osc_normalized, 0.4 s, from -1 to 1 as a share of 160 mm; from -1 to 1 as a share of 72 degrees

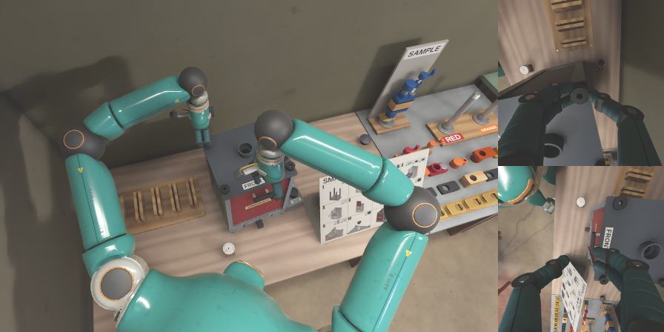R 368 0 443, 0 0 -100, 69 73 0, 34, tips 0 -26 145, 12 25 147, -12 25 146. L 518 244 350, 0 0 -100, 92 40 0, 17, tips 0 17 145, 12 -17 145, -12 -17 146. Base. Camera 36 -58 1109, 48 15 -86, 31 -95 1

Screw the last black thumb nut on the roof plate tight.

[0.000, 0.000, 0.000, 0.000, 0.000, 0.000, 0.46, 0.000, 0.000, 0.000, 0.000, 0.000, 0.000, 0.000, 0.000, 0.000, -0.003, -0.003, 0.000, 0.000, 0.001, -0.634, 0.96, 0.000, 0.024, 0.009, 0.000, -0.018, 0.003, 0.000, -0.011, 0.008, 0.000, 0.000, 0.000]
